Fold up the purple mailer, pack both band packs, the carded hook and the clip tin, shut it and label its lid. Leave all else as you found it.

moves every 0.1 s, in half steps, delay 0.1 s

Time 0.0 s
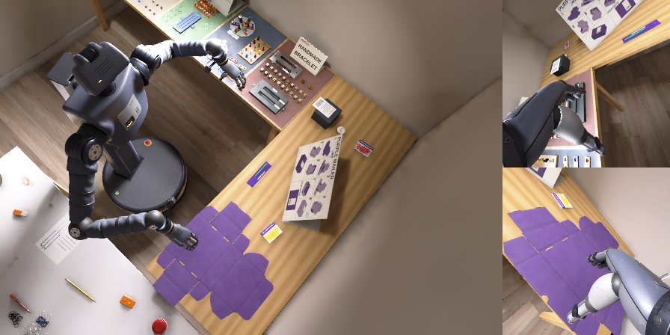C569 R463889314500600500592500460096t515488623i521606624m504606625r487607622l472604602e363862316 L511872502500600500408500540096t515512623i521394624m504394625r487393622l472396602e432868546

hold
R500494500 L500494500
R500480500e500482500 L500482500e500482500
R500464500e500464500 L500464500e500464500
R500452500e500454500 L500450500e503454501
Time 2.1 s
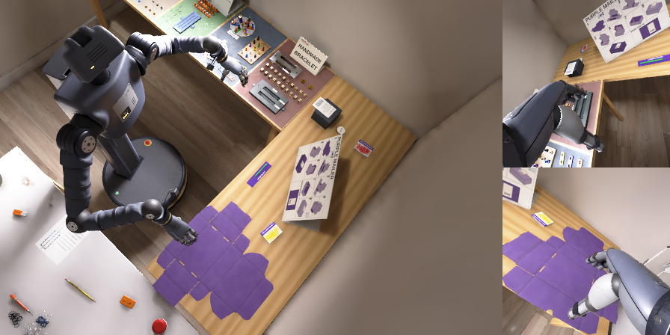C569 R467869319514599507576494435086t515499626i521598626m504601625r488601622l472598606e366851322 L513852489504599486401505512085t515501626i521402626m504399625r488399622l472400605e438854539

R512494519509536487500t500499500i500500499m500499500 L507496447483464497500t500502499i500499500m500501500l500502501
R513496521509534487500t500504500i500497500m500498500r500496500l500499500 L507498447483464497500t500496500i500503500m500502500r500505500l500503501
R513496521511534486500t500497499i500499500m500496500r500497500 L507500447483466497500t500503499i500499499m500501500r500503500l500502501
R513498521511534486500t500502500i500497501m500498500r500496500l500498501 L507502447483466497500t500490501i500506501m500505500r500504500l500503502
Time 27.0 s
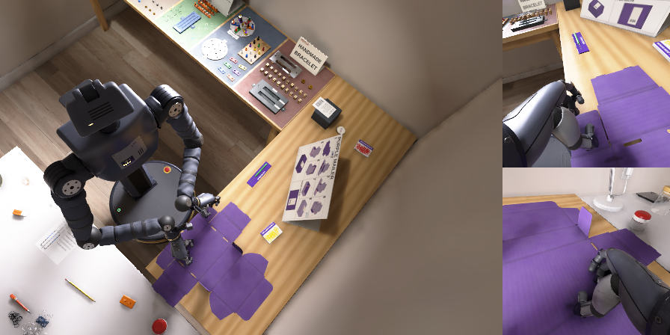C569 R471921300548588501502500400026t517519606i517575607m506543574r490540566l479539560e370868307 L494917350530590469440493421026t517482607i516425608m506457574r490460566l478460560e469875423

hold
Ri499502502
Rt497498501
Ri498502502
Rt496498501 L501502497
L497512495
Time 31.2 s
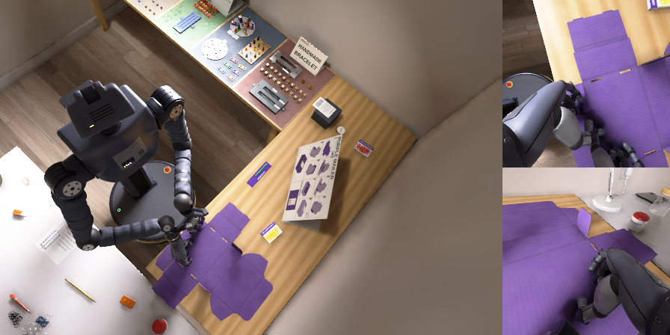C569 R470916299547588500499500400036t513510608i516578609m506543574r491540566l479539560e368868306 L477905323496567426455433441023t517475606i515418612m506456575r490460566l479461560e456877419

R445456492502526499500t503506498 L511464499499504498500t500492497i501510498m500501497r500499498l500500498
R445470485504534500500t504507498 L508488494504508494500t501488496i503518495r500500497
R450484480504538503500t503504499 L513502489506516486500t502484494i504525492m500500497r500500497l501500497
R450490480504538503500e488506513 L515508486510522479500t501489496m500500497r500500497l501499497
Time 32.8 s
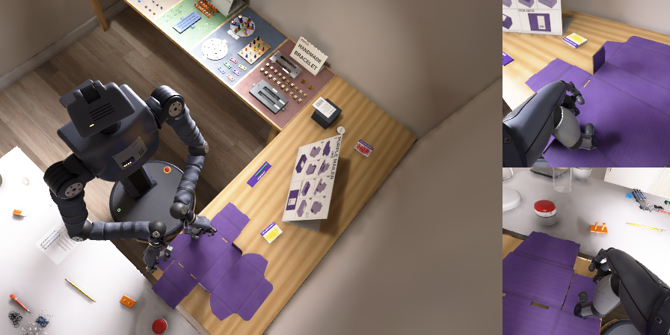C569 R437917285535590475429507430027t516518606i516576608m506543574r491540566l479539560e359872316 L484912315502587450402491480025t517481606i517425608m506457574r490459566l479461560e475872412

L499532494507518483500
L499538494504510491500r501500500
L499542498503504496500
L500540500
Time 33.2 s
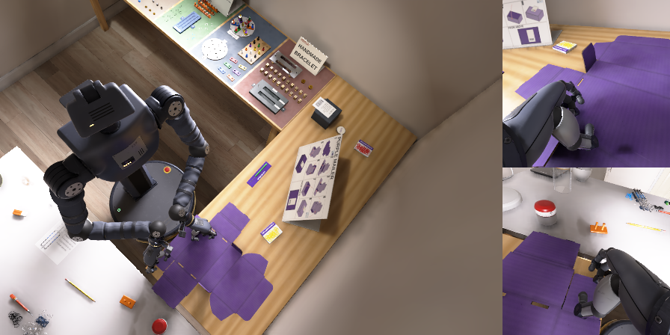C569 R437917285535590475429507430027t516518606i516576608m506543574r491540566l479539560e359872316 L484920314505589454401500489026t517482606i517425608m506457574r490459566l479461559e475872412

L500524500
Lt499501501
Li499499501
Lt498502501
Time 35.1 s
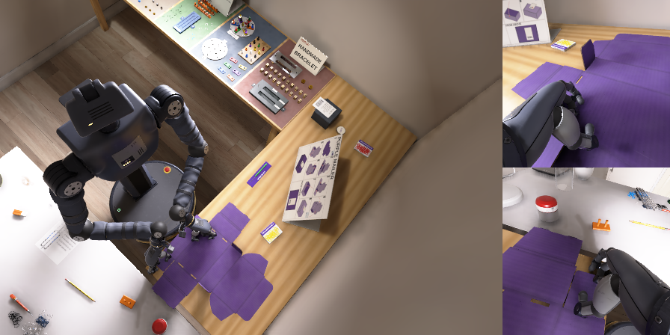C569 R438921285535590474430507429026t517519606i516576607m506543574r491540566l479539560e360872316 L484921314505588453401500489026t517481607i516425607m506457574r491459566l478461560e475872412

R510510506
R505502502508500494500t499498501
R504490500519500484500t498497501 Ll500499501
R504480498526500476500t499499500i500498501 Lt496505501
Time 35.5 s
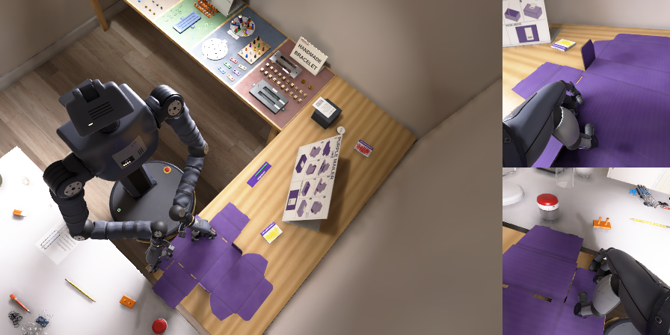C569 R439920286539590480431514429028t516518607i516578608m506543574r491540566l479539560e359872317 L484921314505588453401500489026t516481606i516425607m506457574r491459566l479462559e475872412

R502472499527500473500i500497501e461488488 Lt496505500
R506468504521500480500i500495500 Li498496502
R513466512513500489500
R525464523509498491500t500502499i500496499r500500499 Lt496506500i498496502l501500500
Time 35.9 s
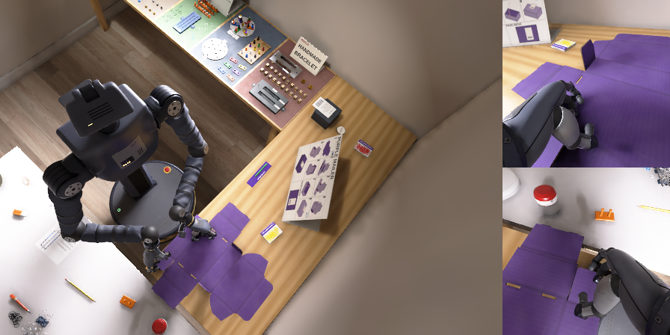C569 R440913287552585492434534433030t516518606i516580609m506543574r491540566l479539560e353870315 L484920314505588453401500489026t516481607i516424608m506457574r491459566l478461560e475872412

R537464537511498490500t501504499i501494498m500500498r500500498l500501498
R547470548515498486500i501491499r500500497 L499524503
R553482552521498480500m500500497 Lt497507500
R557500556529498477500t500502500i500489500r499501498l500500498e517512525 Lt498506500i499499500
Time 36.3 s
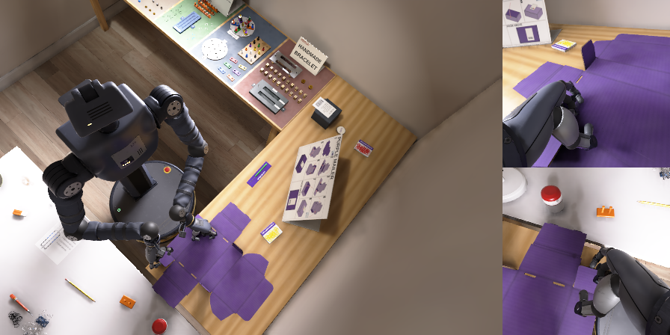C569 R446904294559580498437545436025t517521606i517579604m506543572r491540564l478540558e357872317 L484920314506588453401501489026t515480607i516422608m506457574r491459566l479461560e475871412

R559524555529498477500t500502500i499494503e512512528 Lt501499500i501505499m500500498r500500498l500500499
R550538542523500479500t500504500i499499502m500500499r500501498 Lt501493498i502511496m500500497r500500497l500500497
R535540534518500482500t500504499i500497499m500500499l501500499 Lt501487497i502515495m500500497
R524550526513500487500t500504499i500497499m500500498 Lt500490498i501509498m500500497r499500497l500500497
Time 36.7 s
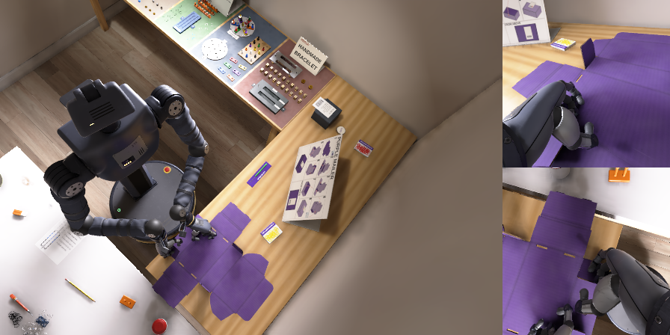C569 R457909305570570512446564445018t517525605i517572606m506543570r490541562l478540556e359874323 L483921314504588453401499490017t518477605i518432604m506457572r491459564l479461557e475872412

R518560518509500491500t501505499i501496499 Lt498506502i498492503m500500503r499500502l500500502
R513554509t501505500i501496500 Lt497511503i498489504
R509544509t501505500i500499502e498502505 Lt496513503i498490503r500500502
R515522508t501505499i499501504m500501499r499500498l500501498e501502497 Lt496513502i499494502r500500501l500500502
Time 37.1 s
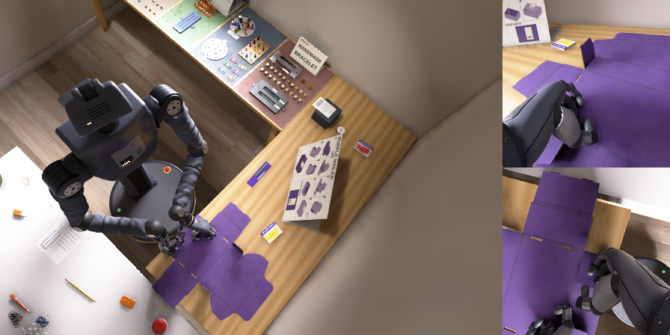C569 R457916306573568511447566446007t517530605i520560600m506543568r490541562l479540556e358874326 L483921314505588453401500489020t519477606i517427606m506457574r490460565l479461559e475871412

R518488500t500495502i498508508m500500506r500499505l500499504e504500491 Lt495512502i499495502
R519454493t500493502i497511508m500500506r500499505l500499504e511498486 Lt495512501i499495502
R512424479504500496500t499493502i497510506e513494478 Lt496512500
R498418461t499496500i497508502e511490468
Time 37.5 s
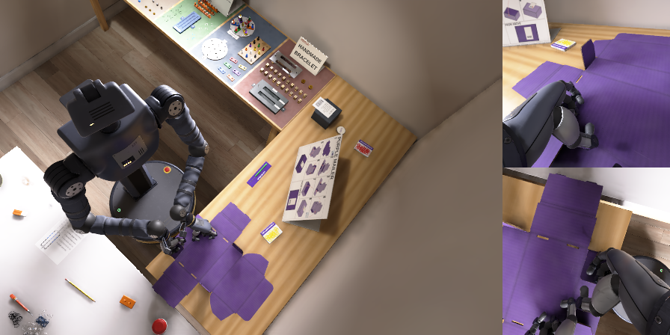C569 R460907305573567514448567447016t517526607i517570609m506543574r490540566l479539559e361874323 L485920314505588453401499489026t517481607i516424607m506457575r490460566l479461560e475872412

R490430440i500502500e506486459
R477452424494500505500t500497500i501499498e499484453 Lt496510499
R465476417484500517500t500498500e493480450 Ll500500499
R456498417478500522500t500497500i500500499
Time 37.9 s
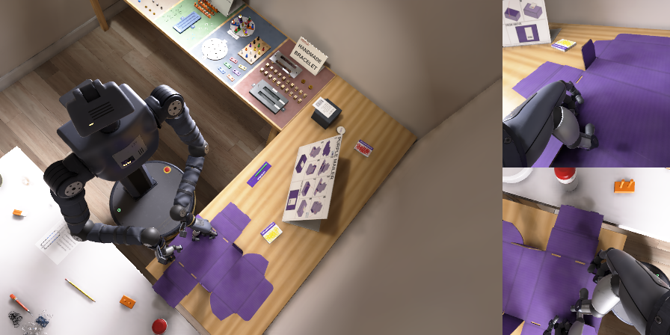C569 R455896291569571510445562444020t517523606i517572608m506544574r490540566l479539559e361871313 L485920314505588453401500489027t517482607i516423608m506457575r490460566l479461560e475872412

R452512419475500526500
R451522424471500528500t499498500i499502499 Lt496511498
R449532429471500528500e476480470 Li500498501
R446542433471500528500t500498500i500502500e476482474
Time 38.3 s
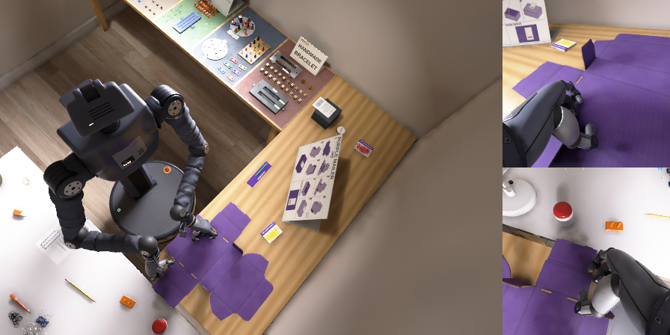C569 R444900274554584495435538434023t516521606i516574607m506544574r490540566l479539559e357866306 L485920314505588453401500489027t517482607i516423608m506457575r490460566l478461559e475872412

R447552435473500527500e478486482 Li500499501
R452566444475500526500t500498500i500502500e486494494
R461580454476500523500t500498500e496500502 Lt495511497
R474570471482500518500
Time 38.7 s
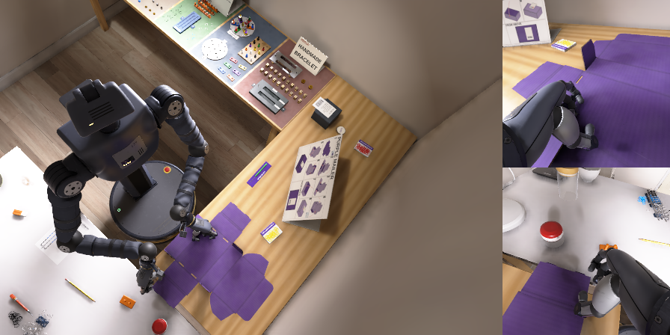C569 R433913262538590478431512429026t516519606i516576607m506544574r490540566l479539559e353865304 L485920314505588453401500489027t517482607i516423608m506457575r490460566l478461559e475872412

R489536487 Lt496510497
R498510496 Li499500501
Lt496509497
Lt497508497
R503506501506502495500 Ll501500501
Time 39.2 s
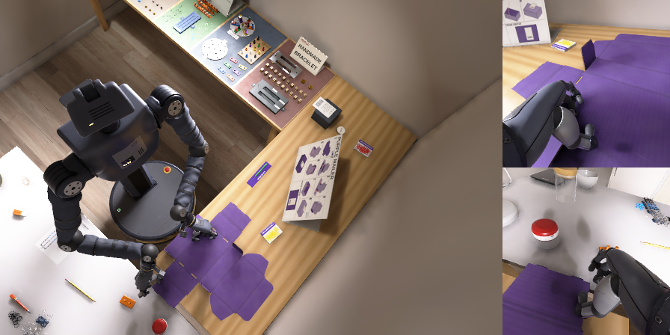C569 R431918260534590475430506428027t517518606i516576607m506544574r490540566l479539559e354865304 L485920314505588453401500489027t516482607i516423608m506457575r490460566l478461559e475872412

R504512504518502482500
R505516506525502474500
R505518506527502473500
R508514507521500480500
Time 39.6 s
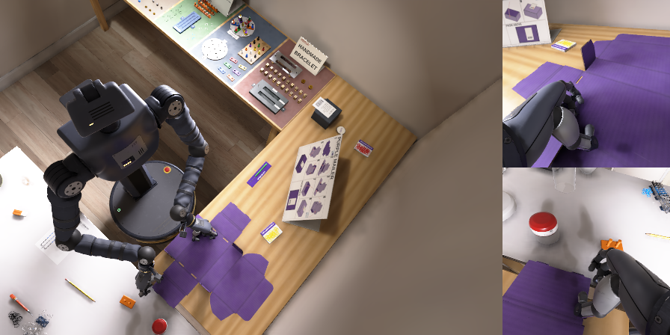C569 R432920262546588486432525432027t517518606i516576607m506544574r490540566l479539559e350865306 L485920314506588453401500489027t516482607i516423608m506457575r490460566l479461560e475872412

R510508511511500490500
R513502512e504500500 Lt498508497i500501500l500501500
R513500512498500501500
R510496506496500504500
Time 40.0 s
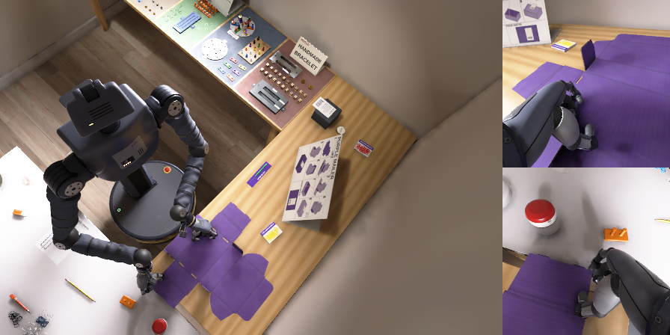C569 R434921265552585492433534434027t517518606i516576607m506544574r490540566l479539559e350865306 L485920314506588453401500489027t516483607i516424607m506457575r490460566l479461560e475871412

R505490502490500512500 Lt499508498
R502484499
R502478499502500499500
R502476499511500490500
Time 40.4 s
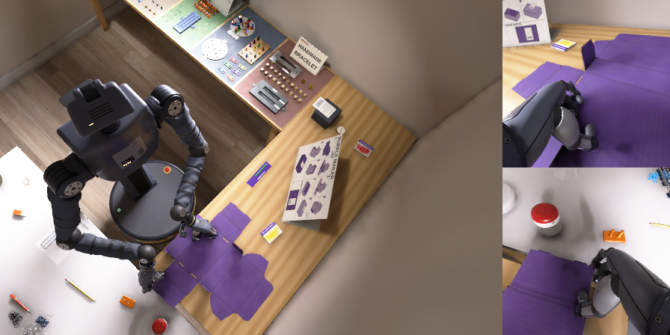C569 R435918266548587488432528432027t517518606i516576607m506544574r490540566l479539559e351865306 L485921314505588453401500489027t517483607i516424607m506457575r490460566l479462560e475871412

R503472501513500487500 Li499500501l500499500
R506470504513500487500 Lt499508498
R510470506512500487500i500499500
R512472510511500490500
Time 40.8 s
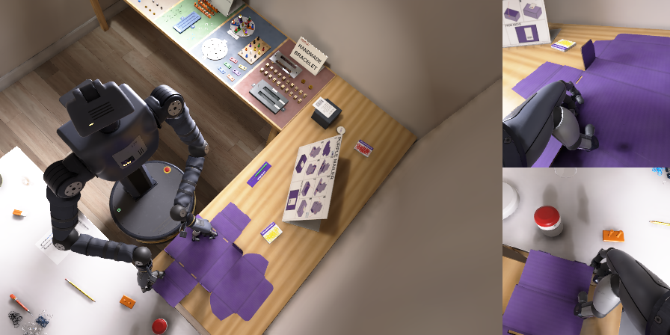C569 R436912267556583495435540435028t517518606i516577607m506544574r490540566l479539559e348864306 L485921314505588453401500489027t517483607i516424607m506457575r490460566l479461559e475871412

R513474512508500494500e498496492
R515476512506498495500 Lt500508498l501500501
R521476514504498496500
R529476521504500496500
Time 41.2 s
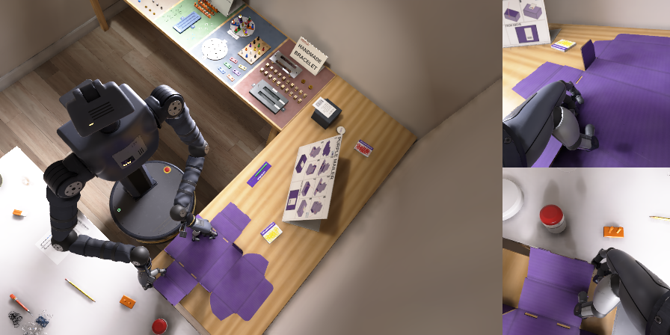C569 R439906270560580500438547437028t517518606i516577608m506544574r490540566l479539559e349864305 L485921314505588453401500489028t517483607i516424607m506457575r490460566l479461560e475871412

R535478529504500496500i500498500
R537482533505500497500
R533488530 Li499501502
R514498511500500500500
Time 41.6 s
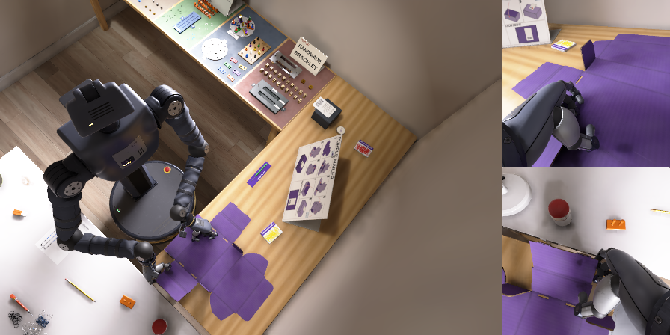C569 R446901277562578502439550439027t517518606i516576608m506544574r490540566l479539559e356866306 L485921314506588453401500489028t518483607i516424607m506457575r490460566l479461560e475871412

R482510478
R470512462e467486488
R480508474e479490488 Lt499507498
Ll500501500
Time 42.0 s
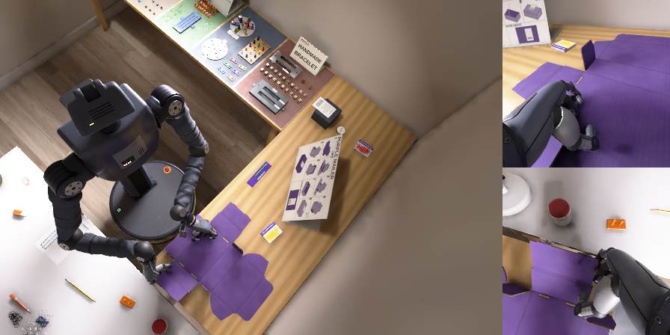C569 R443902273562578502439550439027t517518606i516575608m506544574r490540566l479539559e352865305 L485921314506588453401501489029t518484607i516424608m506457575r490460566l479461560e475871412

hold
hold
hold
R479518472
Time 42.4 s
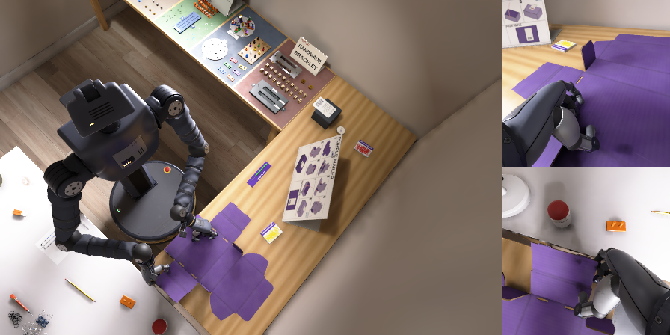C569 R443902273562578502439550439027t517518606i516575608m506544574r490540566l479539559e352865305 L485920314506588453401501489029t518484607i516425608m506457575r490460566l479462560e475872412

R459536449
R458554452 Lt499506498i499499501l500499500
R477560471i500501500 Lt499506499
R506548504
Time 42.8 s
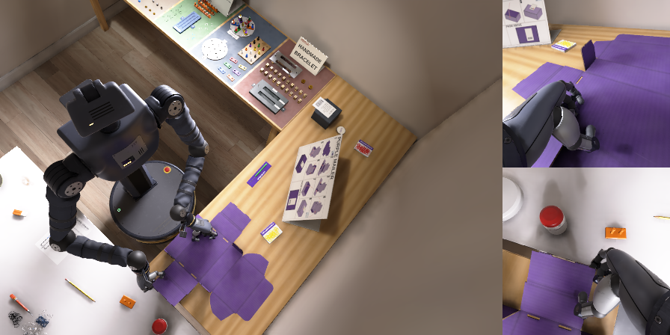C569 R436910265562578502439550439027t517518606i516575608m506544574r490540566l479539559e346863305 L485920314506588453401501489029t518484607i516424608m506457575r490460566l479461560e475872412

R529524530e521514512
R534496537e524510508 Le498500496
R531472531e524508504
R527456527e524506499
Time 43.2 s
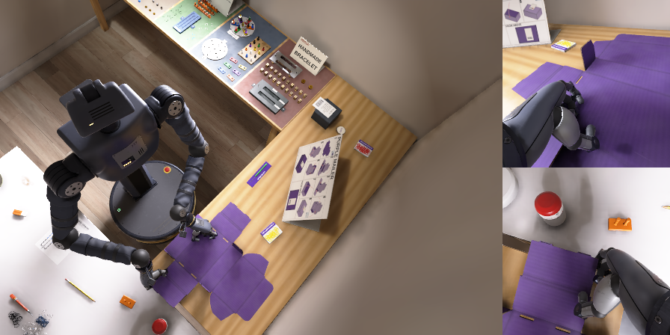C569 R441913271562578502439550439027t517518606i516576608m506544574r490540566l479539559e350866307 L485920314506588453401500489029t518484607i516424607m506457575r490460566l479461560e476871412

R527448527499500503500e528504497
R530448529497500504500e537506497
R535456534496500504500e542508499 Lt498507499l500501500
R540464540496500504500
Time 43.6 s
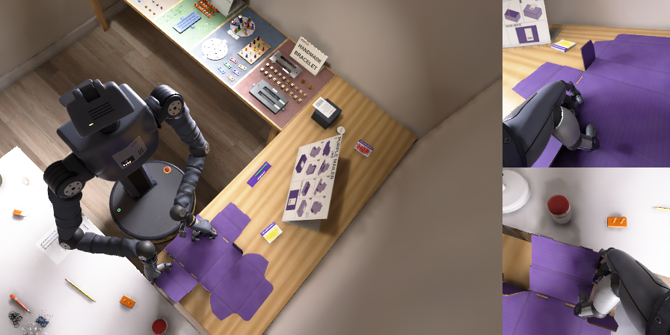C569 R447902278561579501438548438028t517518606i516577608m506544574r490540566l479539559e357867307 L485920314506588453401500489029t518484607i516424608m506457575r490460566l479461560e476871412

R542470544496500504500i500498499
R544482547496500504500
R546492546496500506500 Ll501500499
R540502540498500505500e547506514
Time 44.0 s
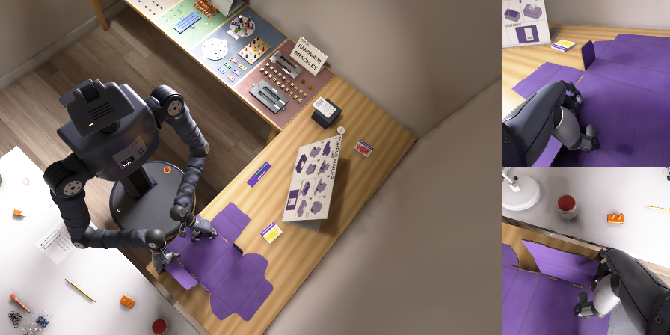C569 R455896287558582498436543436027t517518606i516576607m506544574r490540566l479539559e369870310 L485920314505588453401500489029t518484607i516424608m506457575r490460566l478461560e476871412

R530504532497500504500e532502511 Li499501501
R502498521e505502506
R473484513i500498501 Ll500500501
R449472501
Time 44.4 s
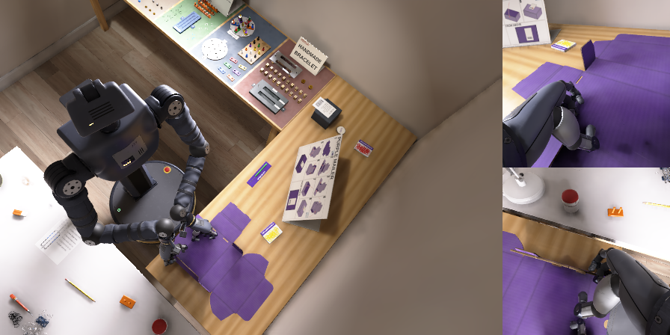C569 R458895294556583496435541436027t517518606i516576607m506544574r490540566l479539559e371870311 L485920314505588453401500489029t518484607i516424608m506457575r490460566l479461559e476871412

R438464493
R433460482i500501500
R438462475
R462478481e467488483 Ll500499500
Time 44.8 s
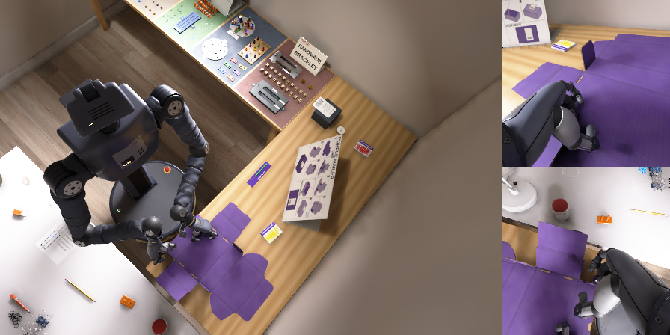C569 R445887292556583496435541436027t517518606i516575608m506544574r490540566l479539559e361869309 L485920314505588453401500489029t518484607i516424608m506457575r490460566l479461560e476871412

hold
hold
hold
hold
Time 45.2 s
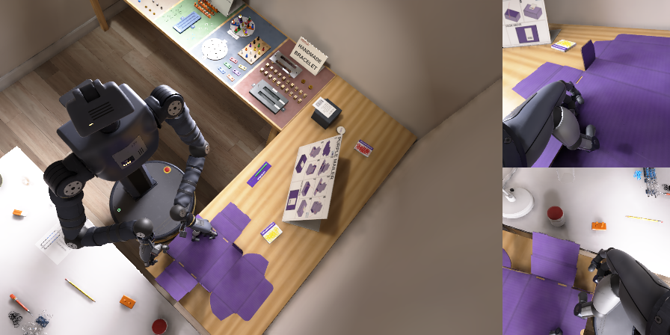C569 R442885291556583496435541436027t517518606i516576608m506544574r490540566l479539559e359868308 L485920314505588453401500489029t518484607i516424608m506457575r490460566l479461559e476871412

hold
R500502496
Ll501500500
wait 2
Rt500500501i500501502m500500501 Ll501501501
Rt501496508i500507510m500501511r500499505l500500501
Rt501487515i501518516m498512532r499501524l501498514 Lt498507499
